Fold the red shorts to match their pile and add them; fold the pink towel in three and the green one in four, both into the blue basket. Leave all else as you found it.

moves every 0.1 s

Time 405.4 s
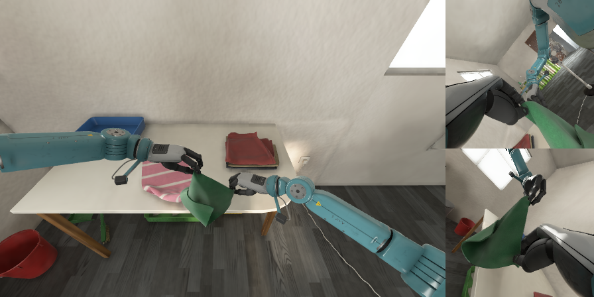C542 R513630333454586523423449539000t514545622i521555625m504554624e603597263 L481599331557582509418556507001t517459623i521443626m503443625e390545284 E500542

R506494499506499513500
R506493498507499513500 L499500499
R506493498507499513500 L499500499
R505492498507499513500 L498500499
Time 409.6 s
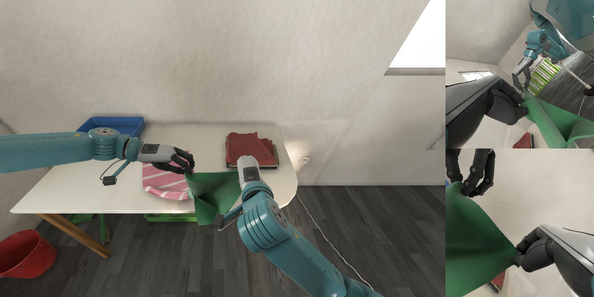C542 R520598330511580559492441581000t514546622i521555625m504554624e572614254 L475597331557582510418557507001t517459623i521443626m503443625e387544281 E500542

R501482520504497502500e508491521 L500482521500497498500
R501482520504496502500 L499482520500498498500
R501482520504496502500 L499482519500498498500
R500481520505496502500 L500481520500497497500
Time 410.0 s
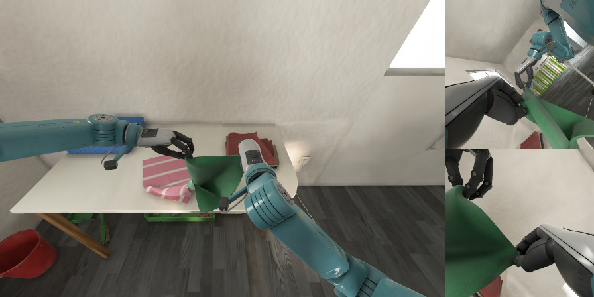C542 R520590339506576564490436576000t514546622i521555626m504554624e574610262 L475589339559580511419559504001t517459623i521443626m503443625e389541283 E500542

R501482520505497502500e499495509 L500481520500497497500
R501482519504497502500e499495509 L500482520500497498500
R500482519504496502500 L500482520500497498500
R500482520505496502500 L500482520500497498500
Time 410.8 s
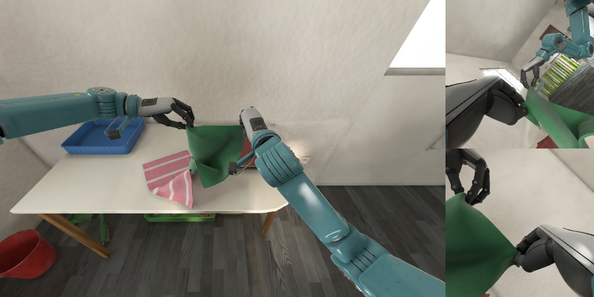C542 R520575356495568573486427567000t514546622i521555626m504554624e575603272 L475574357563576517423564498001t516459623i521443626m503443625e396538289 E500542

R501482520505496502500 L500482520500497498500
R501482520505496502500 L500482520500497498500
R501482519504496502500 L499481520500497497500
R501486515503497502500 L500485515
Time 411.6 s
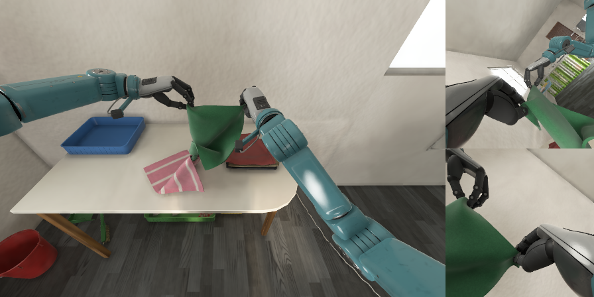C542 R520565367488561578484421560000t514546622i521555625m504554624e577598279 L475564367565574519426567493001t516458623i521443626m503443625e403536294 E500542

hold
hold
hold
hold
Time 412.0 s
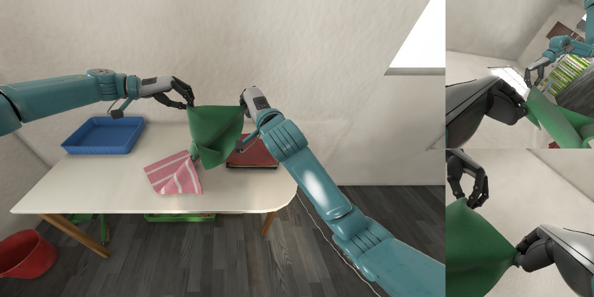C542 R520565367488561578484421560000t514546622i521555625m504554624e577598279 L475564367565574519426567493001t516458623i521443626m503443625e403536294 E500542

R500499500
R500496500e499497499 L500497500e500497499
R500492500e496495497 L500492500e500495499
R500488499e494492496 L500487499e500492499
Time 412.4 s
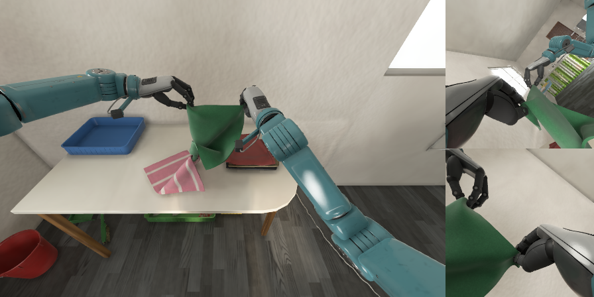C542 R520565367488561578484421560000t514546622i521555626m504554624e576598278 L475564367565574519426567493001t516458623i521443626m503443625e403536294 E500542

R500484499e493488495 L500484499e500489499
R500480500e493483495 L499480500e501484498
R500476500e493480496 L500476500e502481499
R500473500e493479498 L500474500e502480499
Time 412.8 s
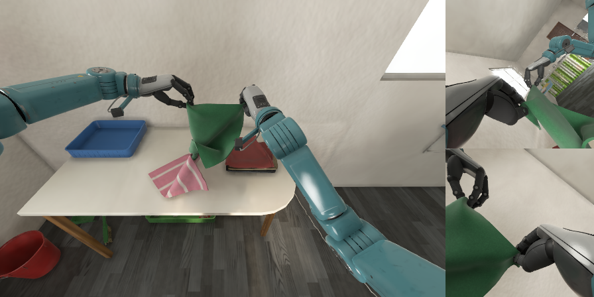C542 R520565368488561578484421560000t514546622i521555625m504554624e573599278 L475563369565574519426567493001t516458623i521443626m503443625e403538294 E500542

R500474500e494479499 L501473500e502480499
R500477500e496480498 L500476500e501481499
R500479500e497481497 L500479500e501482499
R500479500e497481497 L500480500e501482499
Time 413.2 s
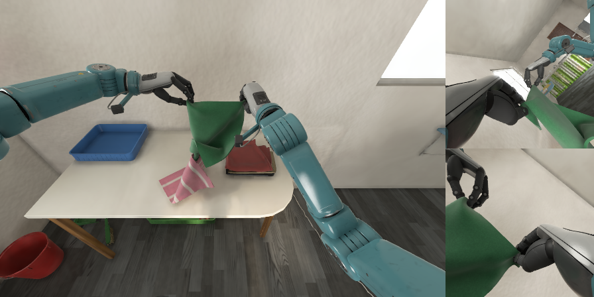C542 R520563369488561578484421560000t514546622i521555625m504554624e571599279 L475562370565574519426567493001t516458623i521443626m503443625e404539295 E500542

R500480500e497481497 L500480500e501482499
R500480500e497481497 L500479500e501481499
R500480500e497481497 L500480500e501481499
R500478500e497480498 L500479500e501481499
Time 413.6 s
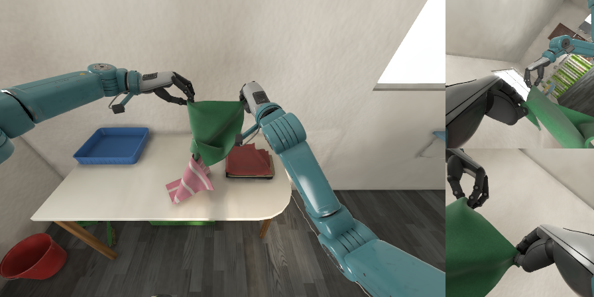C542 R520564370488561578484421560000t514546622i521555625m504554624e569600279 L475562370565574519426567493001t516458623i521443626m503443625e405540296 E500542

R500479500e498480498 L500479500e501481499
R500480500e498480497 L500480500e501481500
R500479500e497480497 L500479500e501480500
R500477500e497479498 L500477500e501479500
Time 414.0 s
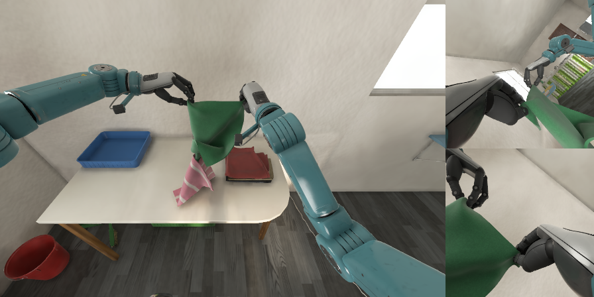C542 R520564371488561578484421560000t514546622i521555626m504554624e568600278 L475563371565574519426567493001t516458623i521443626m503443625e405541296 E500542

R500478500e498479498 L500478500e500480500
R500478500e498479498 L500478500e500480500
R500478500e497479498 L500478500e500480500
R500478500e497479498 L500477500e500479500
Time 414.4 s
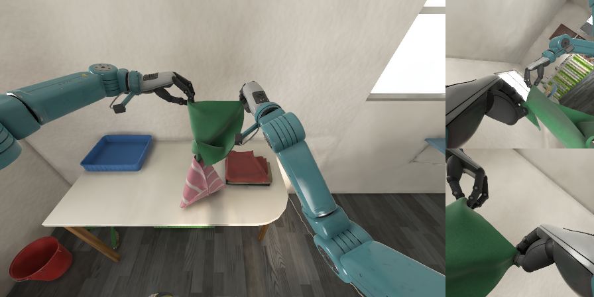C542 R520564371488561578484421560000t514546622i521555625m504554624e567601278 L475563372565574519426567493001t516458623i521443626m503443625e405542297 E500542

R500478500e497479498 L500477500e500479500
R500478500e497479498 L500478500e500480500
R500477500e497479499 L500478500e500480500
R500479500e498480499 L500478500e500480500
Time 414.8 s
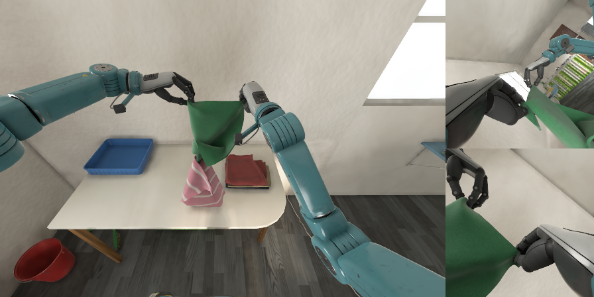C542 R520564371488561578484421560000t514546622i521555626m504554624e566601278 L475563372565574519426567494001t516458623i521443626m503443625e406542297 E500542

R500479500e497480499 L500479500e500481500
R500480500e497481498 L500480500e500481500
R500479500e497481498 L500479500e500481500
R500479500e497481498 L500478500e500481500
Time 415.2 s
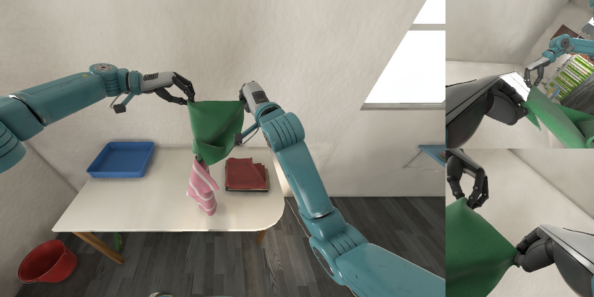C542 R520564372488561578484421560000t514546622i521555626m504554624e564601277 L475563372565574519426567493001t516458623i521443626m503443625e406543297 E500542

R500479500e496481498 L500479500e500482500
R500482500e496482497 L500482500e500483500
R500485499e497483495 L499485500e500485500
R500489499e497488495 L499489500e500489500
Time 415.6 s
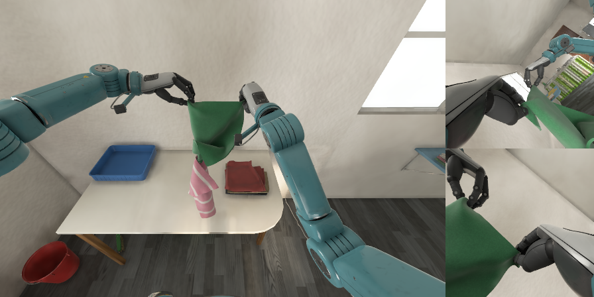C542 R520565372488562578484421560000t514546622i521555626m504554624e563602276 L475564372565574519426567494001t516458623i521443626m503443625e406545297 E500542

R500494500e496494497 L500494500
Re497499499
hold
hold
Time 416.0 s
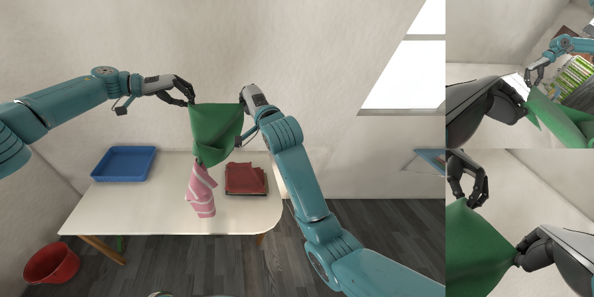C542 R520566372488561578484421560000t514546622i521555626m504554624e562603275 L475564372565574519426567493001t516458623i521443626m503443625e406545297 E500542

hold
hold
hold
R500499500
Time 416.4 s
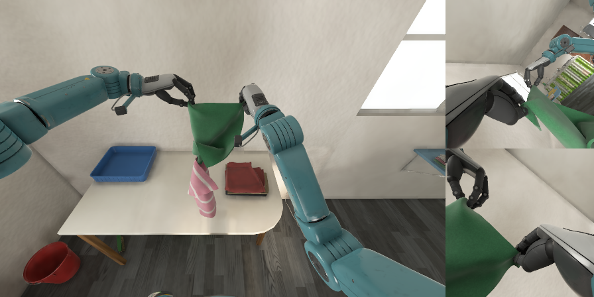C542 R520566372488561578484421560000t514546621i521555626m504554624e562603275 L475564372565574519426567493001t516458623i521443626m503443625e406545297 E500542

hold
hold
hold
hold
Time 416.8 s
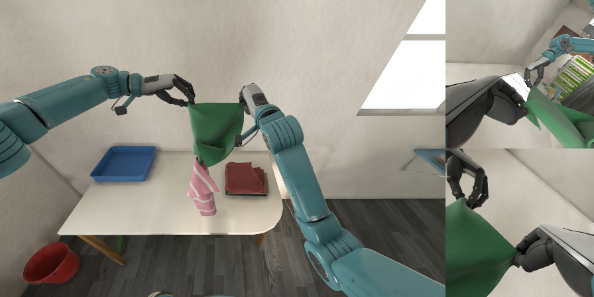C542 R520566372488561578484421560000t514546621i521555626m504554624e562603275 L475564372565574519426567493001t516458623i521443626m503443625e406545297 E500542

hold
hold
hold
hold
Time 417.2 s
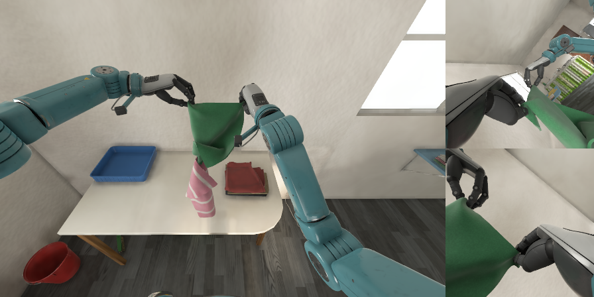C542 R520566372488561578484421560000t514546621i521555626m504554624e562603275 L475564372565574519426567493001t516458623i521443626m503443625e406545297 E500542

hold
hold
hold
hold
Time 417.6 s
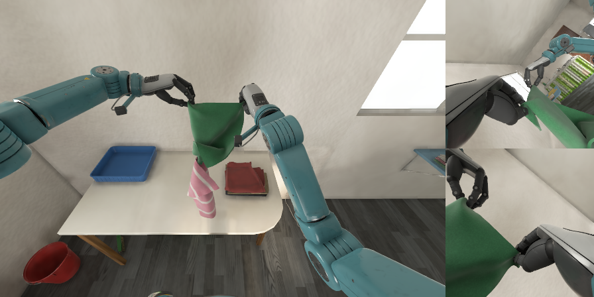C542 R520565372488561578484421560000t514546621i521555626m504554624e562603276 L475564372565574519426567493001t516458623i521443626m503443625e406545297 E500542

hold
hold
hold
hold
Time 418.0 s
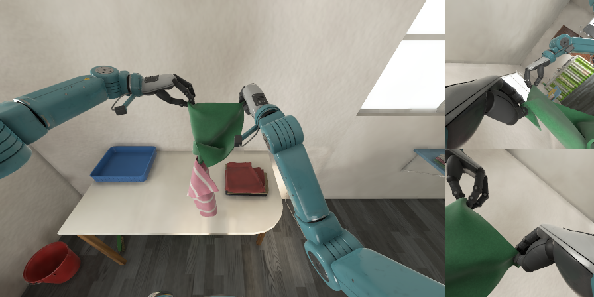C542 R520565372488561578484421560000t514546621i521555626m504554624e562603276 L475564372565574519426567493001t516458623i521443626m503443625e406545297 E500542

hold
hold
hold
hold
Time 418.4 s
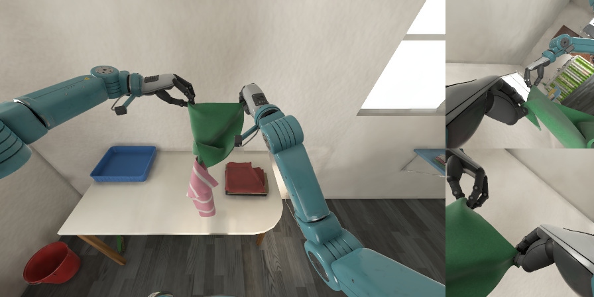C542 R520565372488561578484421560000t514546621i521555626m504554624e562603276 L475564372565574519426567493001t516458623i521443626m503443625e406545297 E500542

hold
hold
hold
hold
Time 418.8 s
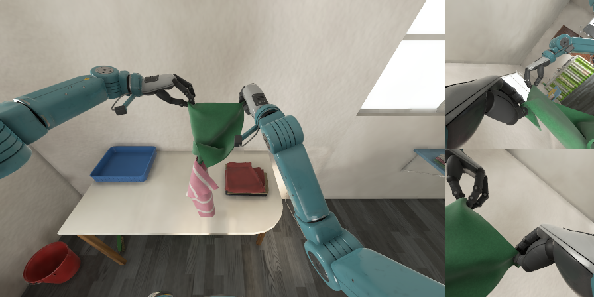C542 R520565372488561578484421560000t514546621i521555626m504554624e562603276 L475564372565574519426567493001t516458623i521443626m503443625e406545297 E500542

hold
hold
hold
hold
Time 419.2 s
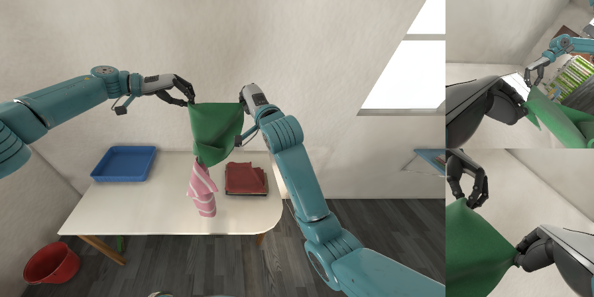C542 R520565372488561578484421560000t514546621i521555626m504554624e562603276 L475564372565574519426567493001t516458623i521443626m503443625e406545297 E500542

hold
hold
hold
hold
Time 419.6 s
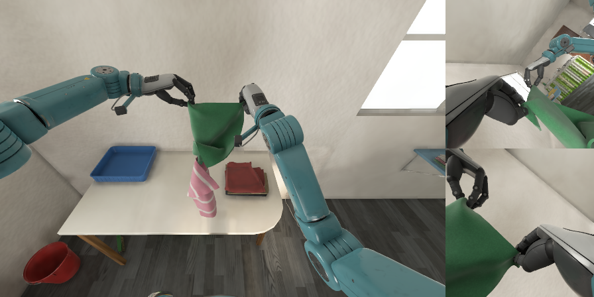C542 R520565372488561578484421560000t514546621i521555626m504554624e562603276 L475564372565574519426567493001t516458623i521443626m503443625e406545297 E500542

hold
hold
hold
hold
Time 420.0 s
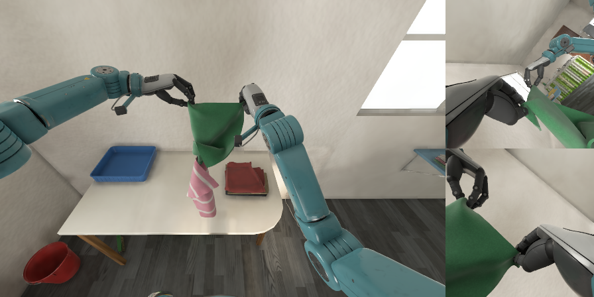C542 R520565372488561578484421560000t514546621i521555626m504554624e562603276 L475564372565574519426567493001t516458623i521443626m503443625e406545297 E500542

hold
hold
hold
hold
R491489500501499500500e504492509 L498502500
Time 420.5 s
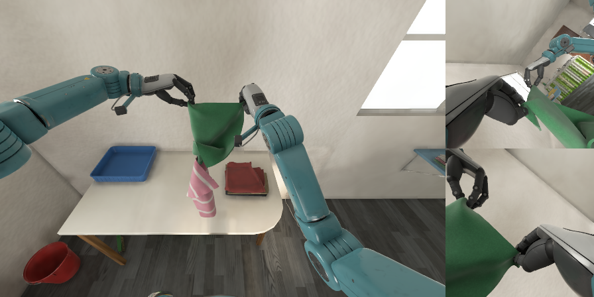C542 R520565372488561578484421560000t514546621i521555626m504554624e562603276 L475564372565574519426567493001t516458623i521443626m503443625e406545297 E500542

R482478499501497501500e508484519 L497505500
R479474500502497501500e509479524 L496507500
R480476500501497501500e509478523 L496507500
R481477500501497502500e507478521 L496506500
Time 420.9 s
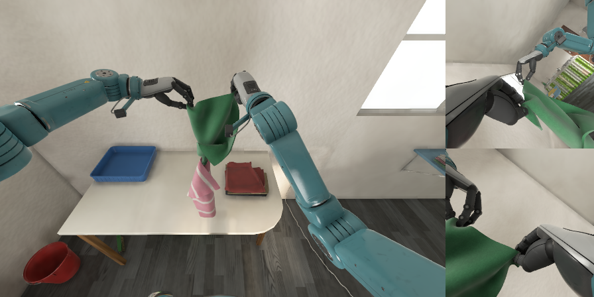C542 R512556372485560579483420557000t514546621i521555625m504554624e565595284 L474567372565574519426567493001t516458623i521443626m503443625e406546297 E500542

R482477499502497502500e504479518 L497506499
R483479499502497501500e503480516 L498506499
R484480500502497501500e503479515 L498505500
R486482500501497502500e504480514 L497505500
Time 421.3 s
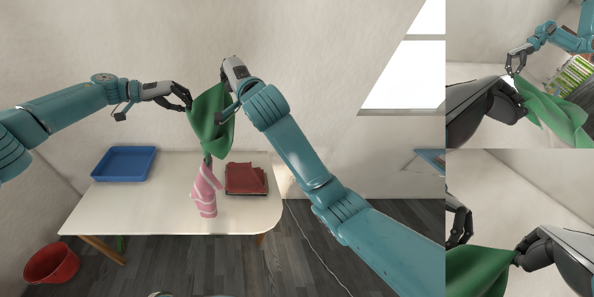C542 R504547372480557580483418555000t514546621i521555626m504554624e566586291 L473569372565574519426567493001t516458623i521443626m503443625e405548297 E500542

R488484500501497502500e505481512 L498505500
R489486500502497501500e506482511 L498504500
R490487499502497501500e507483509 L499503500
R492490499501497502500e506486507 L499503500
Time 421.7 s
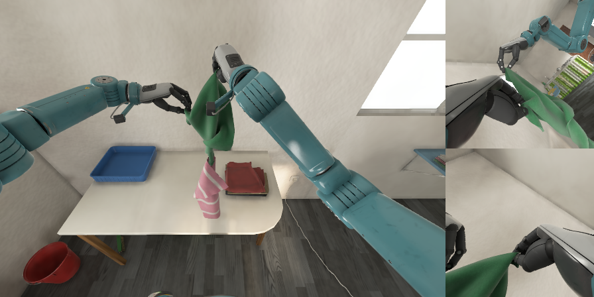C542 R499541372476555580482417552000t514546621i521555626m504554624e568579296 L472571372565574519426567493001t516458623i521443626m503443625e405548296 E500542

R494491500501497502500e506489505 L499502500
R496494500502497501500e506492503
R498496500502497501500e507494502 L499501500t504467482
Re505497501 Lt502475488i499521490m502509495
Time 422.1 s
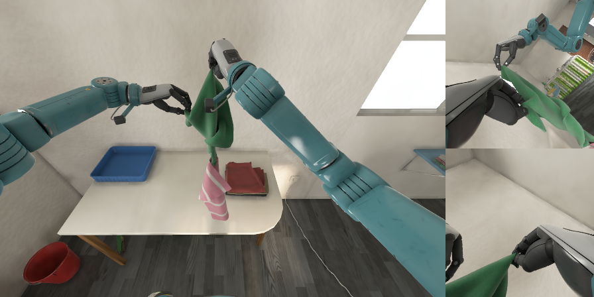C542 R497538372472553580482415550000t514546621i521555626m504554624e571575297 L471571372565574519426567493001t516458623i521443626m503443625e405549296 E500542

Lt500493497i500508496m502503498
Lt499506501i500499499m501498500
Lt498508502i499498499m500498500
Lt498508502m500498500
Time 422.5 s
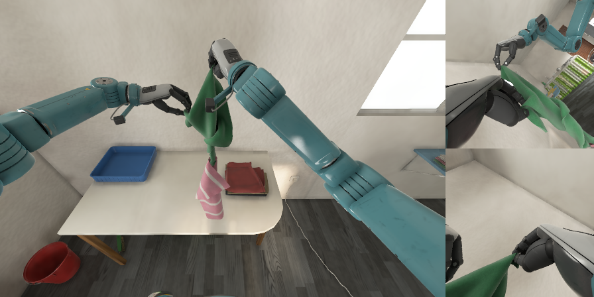C542 R497538372471553580482415550000t514546621i521555626m504554624e571575298 L471572372565574519426567493008t516463624i521440625m504441625e405549296 E500542

Lt498507501i499497500m500497500
Lt499507500i500494500m500494500
Lt500505500
hold
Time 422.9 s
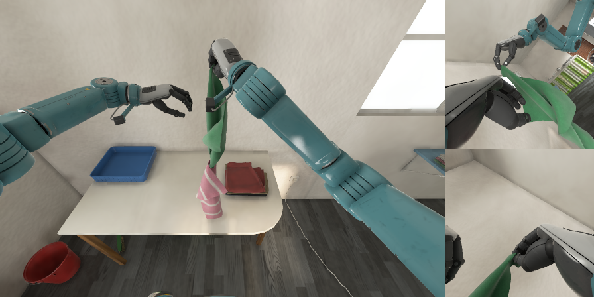C542 R497538372471553580482415550000t514546621i521555626m504554624e571575298 L471572372565574519426567493021t515471624i521435625m504435625e405549296 E500542

Li500498500m500498500
Lt500506500i500494500m500494500
hold
hold
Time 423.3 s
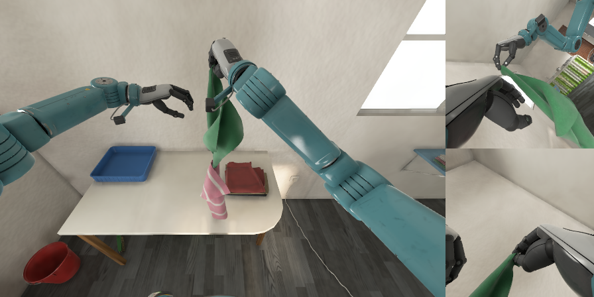C542 R497538372471553580482415550000t514546621i521555626m504554624e571575298 L471572372565574519426567493032t515476625i521430625m504430625e405549296 E500542

hold
hold
Lt500502500i500498500m500498500
Lt500506500i500495500m500495500
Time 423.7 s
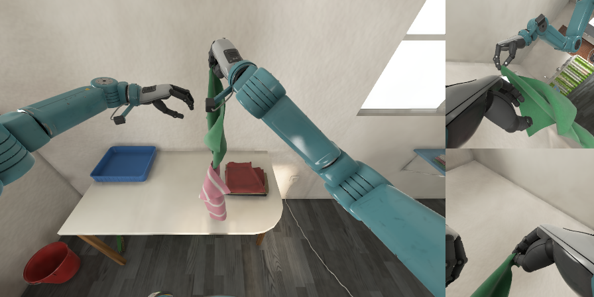C542 R497538372471553580482415550000t514546621i521555626m504554624e571575298 L471572372565574519426567493035t515478624i521428625m504428625e405549296 E500542

Lm500495500
hold
hold
hold
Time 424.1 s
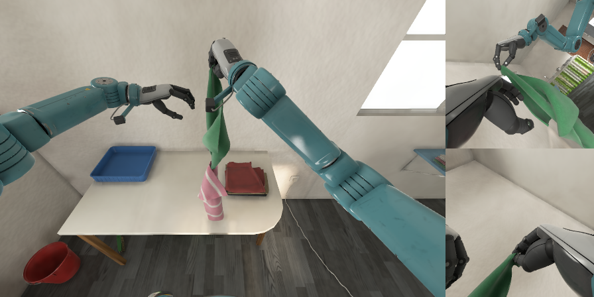C542 R497538372471553580482415550000t514546621i521555626m504554624e571575298 L471572372565574519426567493045t515483624i521424625m504423625e405549296 E500542

hold
L497500499500498498500
L494500497500497497500
L488501496500496496500
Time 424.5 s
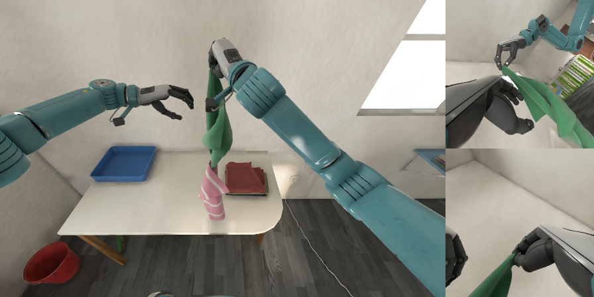C542 R497538372471553580482415550000t514546621i521555626m504554624e571575298 L470572372566572521427568492045t515483624i521424625m504423625e403550295 E500542

L484501495500496496500
L478501493500497496500
L475500492500497496500
L471500491500496496500
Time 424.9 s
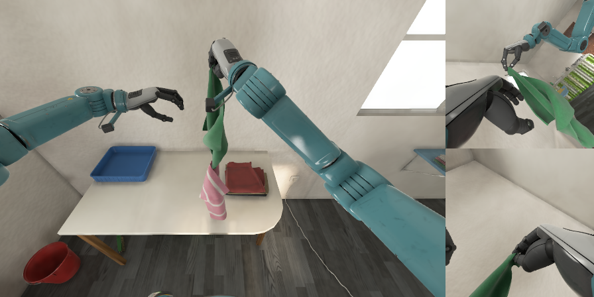C542 R497538372471553580482415550000t514546621i521555626m504554624e571575298 L462572369569568524432572488045t515483624i521424625m504423625e396552290 E500542

L469500490500496496500
L466501489499497496500
L467500489499497496500
L479501493
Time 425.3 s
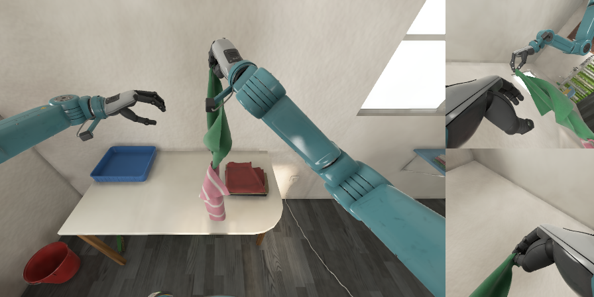C542 R497538372471553580482415550000t515546621i521555626m504554624e571575298 L448572365571565528437576484045t515483624i521424625m504423625e387554282 E500542

L493500498
hold
L501500501500500500500
hold
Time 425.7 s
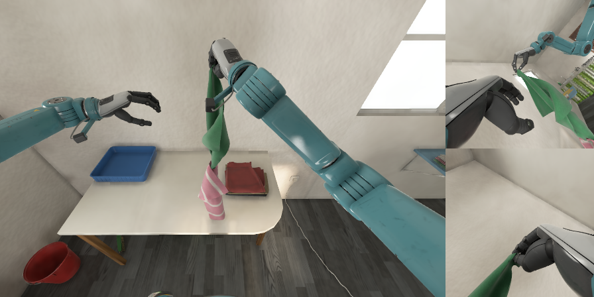C542 R497538372471553580482415550000t515546621i521555626m504554624e571575298 L446572365571564528438576484045t515483624i521424625m504423625e386554281 E500542

hold
hold
hold
L501500500
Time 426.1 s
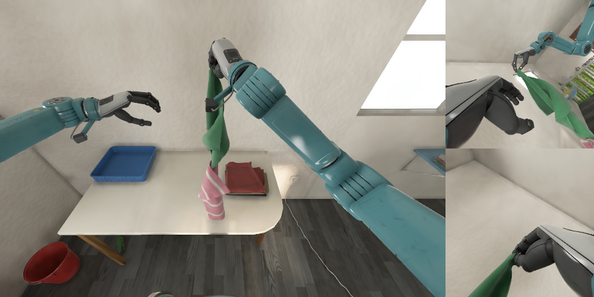C542 R497538372471553580482415550000t514546621i521555626m504554624e571575298 L446572365571564528438577484045t515483624i521424625m504423625e387554281 E500542

hold
hold
hold
hold
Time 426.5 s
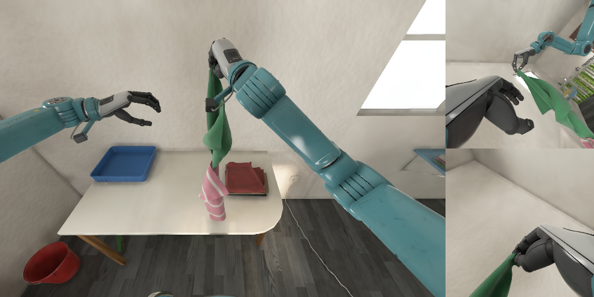C542 R497538372471553580482415550000t515546621i521555626m504554624e571575298 L446572365571564528438577484045t515483624i521424625m504423625e387554281 E500542

hold
hold
hold
hold
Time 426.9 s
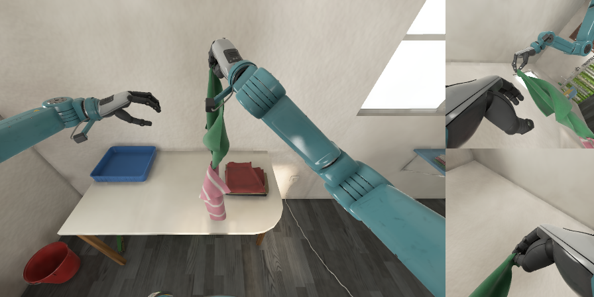C542 R497538372471553580482415550000t515546621i521555626m504554624e571575298 L446572365571564528438577484045t515483624i521424625m504423625e387554281 E500542

hold
hold
hold
hold
